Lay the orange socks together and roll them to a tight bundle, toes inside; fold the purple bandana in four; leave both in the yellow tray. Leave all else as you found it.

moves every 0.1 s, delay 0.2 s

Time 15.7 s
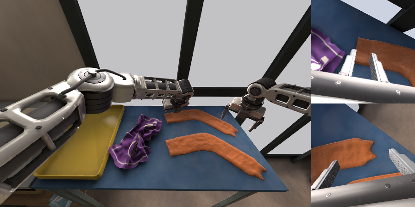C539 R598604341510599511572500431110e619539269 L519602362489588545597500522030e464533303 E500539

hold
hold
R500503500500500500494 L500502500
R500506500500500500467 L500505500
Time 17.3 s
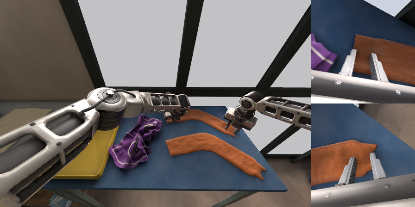C539 R598618341510599512572501431030e618544270 L520617364489588547597500523031e469544301 E500539

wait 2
L501505500
R499505500499500500490 L502505500499500500490
R498505501 L503504500
R498505502499500500490 L503504500499500500490
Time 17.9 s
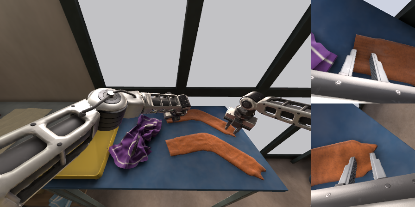C539 R598618342510599512572501431029e618544271 L520617364489587547597500523031e469544301 E500539

R497504502 L504504501
R497504502499500499495 L505504501499500499494
R497504503499500500495 L505503500499500499494
R497504503 L504503500499500500495
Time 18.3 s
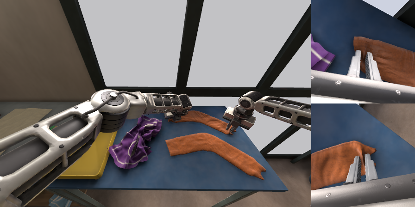C539 R597618342510599511572501431003e617544271 L521617364489587547597500523003e471544300 E500539

L504503500
R498504501 L503503500
hold
hold
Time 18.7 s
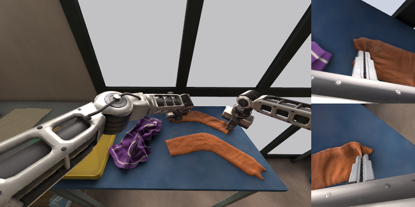C539 R596618343510599511572500431003e616544273 L522617364488588547597500523002e473545299 E500539

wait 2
R499499499 L501498498
R499492497 L502491496
R498478495 L502478494
R497466492 L502467491
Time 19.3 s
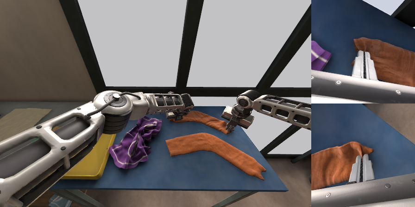C539 R596617343510599510572500431002e616544272 L523616364489588546597500523002e473544299 E500539

R497462491e507485492 L502463490
R497465492e506485493 L503465490500500500500
R498475494 L502474493
R499485496 L501484495
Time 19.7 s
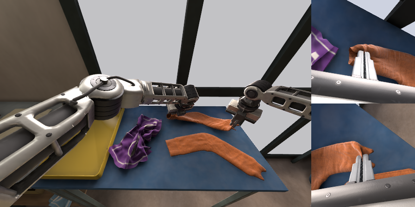C539 R595602339510599511572500431002e619538268 L524601359489588547597500523002e468533302 E500539

R499493498 L500493498
hold
hold
hold
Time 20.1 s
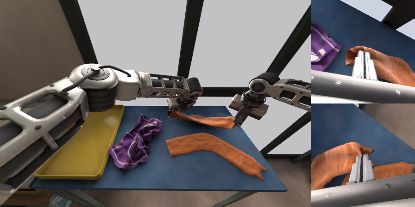C539 R594597338510599510572500431002e620537267 L524596358489588547597500523002e467530303 E500539

hold
R500500495 L500500495
R500499488 L500499488
R501498477 L500498478
R501497467 L500497467
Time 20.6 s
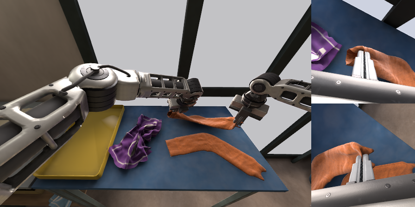C539 R594597335510599510572500431002e621537265 L524596355489588547597500523002e466529303 E500539

R500496457500499500500 L499497458
R500497452 L500497452
R500501453 L500501454
R500506458 L500506459
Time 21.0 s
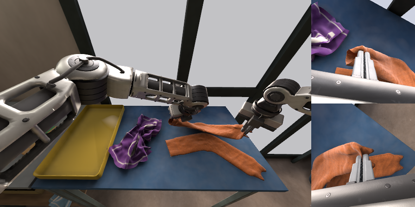C539 R594596321510599511573500432002e625535255 L524595341489588547597500523002e463526304 E500539

R500513467 L500514467
R500520475 L500520475
R501525481 L500525481
R500527485 L500527485
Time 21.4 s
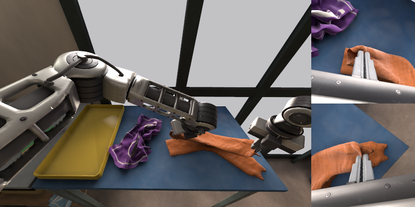C539 R595601303510599511573500432002e629533239 L524600324489588547597500523002e463525304 E500539

R500526487 L500526488
R500523490 L500523490
R500518493 L500518493
R500513495 L500514495
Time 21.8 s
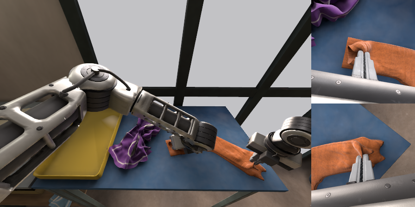C539 R595611298510599511573500432002e629533237 L524610318489588547597500523002e465530303 E500539

R500509497 L500509497
R500505499 L500505498
R500502499 L500502499e499505500
R500501499
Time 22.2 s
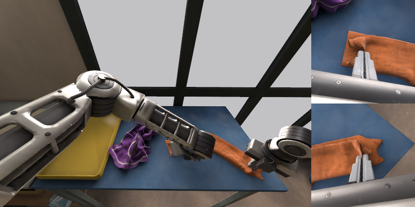C539 R595616296510599511573500432002e629534237 L524615316489588547597500523002e467534303 E500539

hold
hold
R501500501500499500505 L499500500
R502499503500499500525 L498500500500500500511
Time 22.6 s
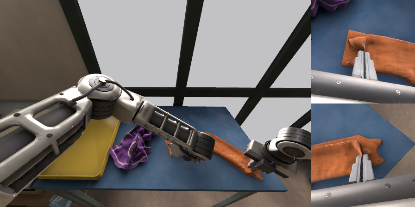C539 R595617296510599511573500432002e629534237 L524616316489588547597500523002e467536303 E500539

R503499505501500501500 L497501500
R503499507501500501522 L496501499500500500519
R505498508501500501500 L495501498
R505498509502500501514 L495500499500500500506
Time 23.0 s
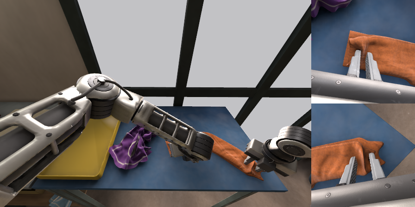C539 R596617298509599511573501432049e629534237 L523617316489588547597500523024e466536303 E500539

R504499507 L496495500
R503500505501500501500 L497489499
R502502503 L498481499
R501505501 L499474500
